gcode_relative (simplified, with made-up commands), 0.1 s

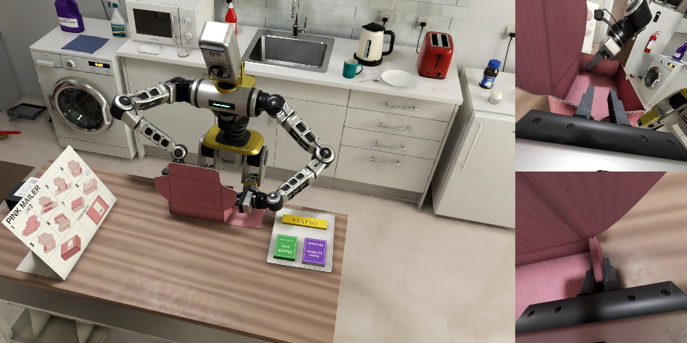R 463 -94 32, 54 3 -84, 6 -100 0, 9. L 417 113 70, 1 -98 -17, -100 -1 0, 26. Base. Camera 1682 558 1373, -73 -18 -65, -26 96 3

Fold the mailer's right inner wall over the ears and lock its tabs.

T1 G91 G1 X0.1 Y0.1 Z-4.1 A0.0 B0.0 C0.0 S9.0
T2 G91 G1 X0.0 Y0.0 Z0.0 A0.0 B0.0 C0.0 S26.5
